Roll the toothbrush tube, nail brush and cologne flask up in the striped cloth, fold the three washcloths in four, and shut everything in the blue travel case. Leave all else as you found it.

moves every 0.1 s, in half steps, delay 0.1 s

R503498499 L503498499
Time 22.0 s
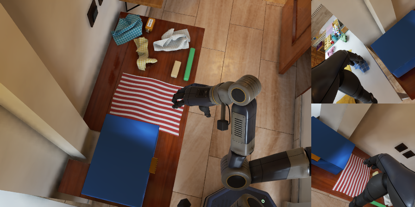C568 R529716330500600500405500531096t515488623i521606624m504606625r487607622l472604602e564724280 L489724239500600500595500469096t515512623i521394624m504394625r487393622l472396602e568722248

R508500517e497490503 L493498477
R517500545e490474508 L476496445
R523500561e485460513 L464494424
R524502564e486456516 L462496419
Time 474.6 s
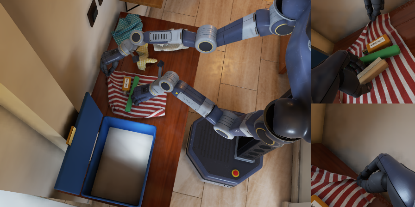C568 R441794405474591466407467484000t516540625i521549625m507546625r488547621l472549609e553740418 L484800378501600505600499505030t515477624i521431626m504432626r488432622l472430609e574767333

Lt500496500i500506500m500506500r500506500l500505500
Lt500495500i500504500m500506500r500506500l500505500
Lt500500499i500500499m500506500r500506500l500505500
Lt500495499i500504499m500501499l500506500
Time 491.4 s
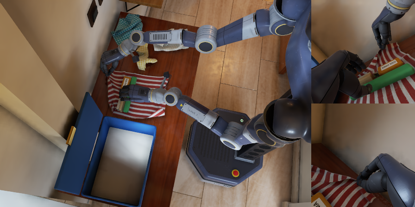C568 R441794405474591466407467484000t516540625i521549625m507546625r488547621l472549609e553740418 L469793378451586515585551488041t515481624i521425625m504425625r488424622l473422609e581771322

L482482510501508494500t500494499i500503500m500502500
L476484513501510494500t500503500i500499500m500501500
L475484513501510494500i500499500
L477484512500508496500
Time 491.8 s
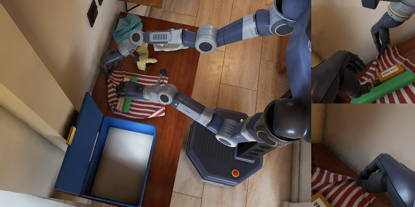C568 R441794405474591466407467484000t516540625i521549625m507546625r488547621l472549609e553740418 L464789381457589518587546482037t515478624i521427625m504426625r488425622l473423609e576769325

L480486511500508496500
L489490506
L497496501
hold
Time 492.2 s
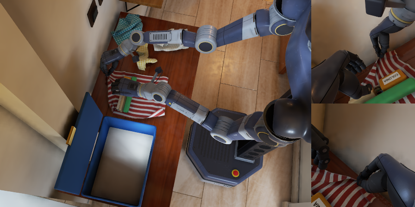C568 R441794405474591466407467484000t516540625i521549625m507546625r488547621l472549609e553740418 L461787383461590520588543478040t515481624i521426625m504426625r488425622l473423609e570768327

L501498498500500500500
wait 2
L489502506500504500500
L475506511502508501500
L468508512503510499500
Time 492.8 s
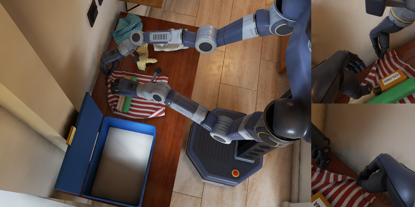C568 R441794405474591466407467484000t516540625i521549625m507546625r488547621l472549609e553740418 L459788383461590520587543477040t515481624i521426625m504426625r488425622l473423609e569767328

L468506512503510499500
L471506511502508501500
L474506510500508500500
L484502506
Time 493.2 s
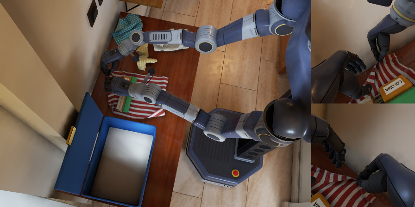C568 R441794405474591466407467484000t516540625i521549625m507546625r488547621l472549609e553740418 L452790386463590524586543471040t515481624i521426625m504426625r488425622l473423609e562764329

hold
L503498499502500501500
hold
hold
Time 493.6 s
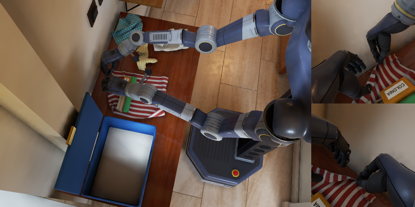C568 R441794405474591466407467484000t516540625i521549625m507546625r488547621l472549609e553740418 L450790387464590525585543470040t515481624i521426625m504426625r488425622l473423609e559763329

R509488500499500497500
R518478499498498495500
R522476499497498492500
R521478498497498492500
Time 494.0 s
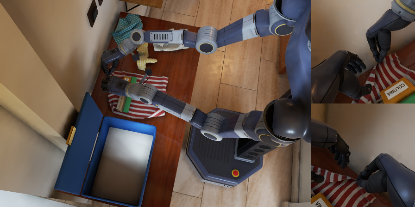C568 R442792405476591465406469484000t516540625i521549625m507546625r488547621l472549609e554742418 L450790387464590526585543470040t515481624i521426625m504426625r488425622l473423609e559763329

R519476498497498492500
R521478498497498492500
R521478498499498493500
R519478498499498493500
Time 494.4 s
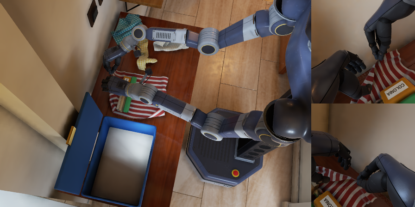C568 R447787405482591463405475483000t516540625i521549625m507546625r488547621l472549609e557745419 L450790387464590526585543470040t515481624i521426625m504426625r488425622l473423609e559763329

R512486499
hold
R503498499
hold
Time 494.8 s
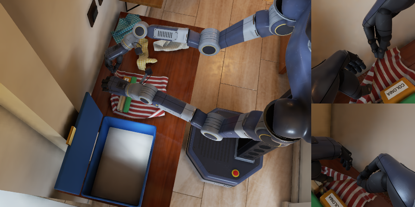C568 R449784404486592462404478482000t516540625i521549625m507546625r488547621l472549609e557746419 L450790387464590526585543470040t515481624i521426625m504426625r488425622l473423609e559763329

hold
hold
hold
L510502502501500503500
L516506503
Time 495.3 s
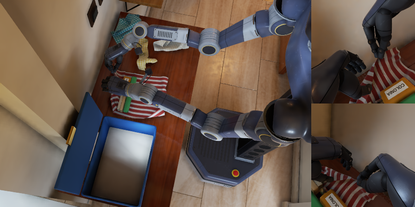C568 R449784404486592462404478482000t516540625i521549625m507546625r488547621l472549609e558746419 L450790387464590526585543470040t515481624i521426625m504426625r488425622l473423609e559763329

L520508505500500504500
L517508506502500505500
L507508508
L497510507
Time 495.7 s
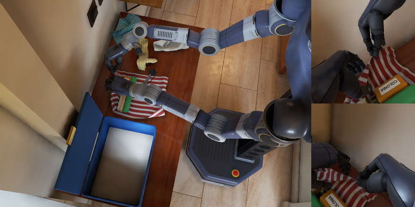C568 R449784404486592462404478482000t516540625i521549625m507546625r488547621l472549609e557746419 L453792389461588527584546470040t515481624i521426625m504426625r488425622l473423609e563765329

L491510509
L491510509
L488504503
L486502498
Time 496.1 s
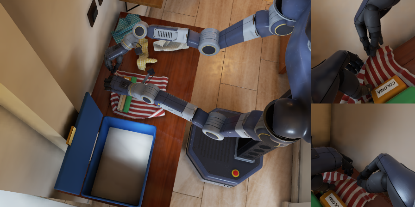C568 R449784404486592462404478482000t516540625i521549625m507546625r488547621l472549609e557746419 L451794391461588527584546470040t515481624i521426625m504426625r488425622l473423609e561763330

L485502495
L486502496
L492500499
hold
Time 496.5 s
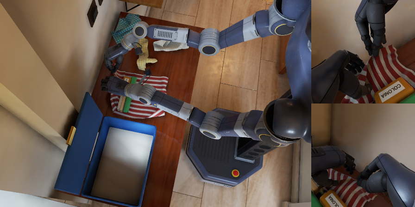C568 R449784404486592462404478482000t516540625i521549625m507546625r488547621l472549609e557746419 L448796390461588527584546470040t515481624i521426625m504426625r488425622l473423609e558762331

hold
hold
L501498494500498500500
L497496488500496500500
L498496486497494501500
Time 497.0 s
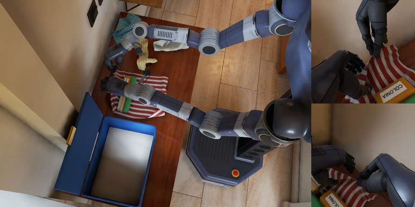C568 R449784404486592462404478482000t516540625i521549625m507546625r488547621l472549609e558746419 L447795389461588526584546471040t515481624i521426625m504426625r488425622l473423609e558762331

L498496486497494501500
L499496487
L498496486500496500500
L498496486500494500500
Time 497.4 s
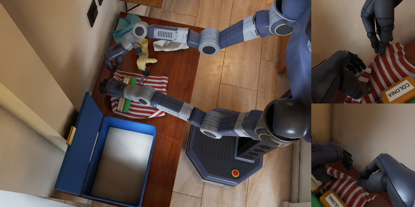C568 R449784404486592462404478482000t516540625i521549625m507546625r488547621l472549609e558746419 L446795386460588524585546473040t515481624i521426625m504426625r488425622l473423609e559762331

L499496488499496502500
L498496486498496499500
L497494483497496497500
L498492486497498497500
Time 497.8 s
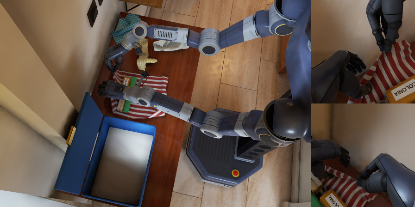C568 R449784404486592462404478482000t516540625i521549625m507546625r488547621l472549609e557746419 L445794383459589521586545476040t515481624i521426625m504426625r488425622l473423609e559762332

L498492486497498497500
L499492484497496497500
L499492484497496497500
L498494486497498497500
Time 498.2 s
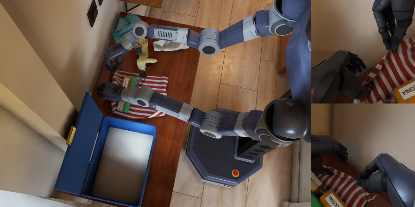C568 R449784404486592462404478482000t516540625i521549625m507546625r488547621l472549609e557746419 L444793380462590519588542477040t515481624i521426625m504426625r488425622l473423609e558762331

L496494485499498497500
L498496490499498497500
hold
hold
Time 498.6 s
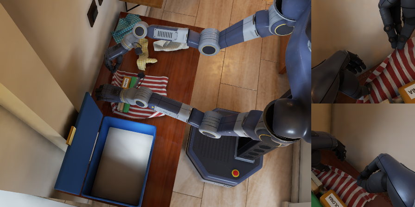C568 R449784404486592462404478482000t516540625i521549625m507546625r488547621l472549609e557746419 L443792377463591517589540478040t515481624i521426625m504426625r488425622l473423609e557761331

hold
L502496495
L499494488
L498494486
L498494486
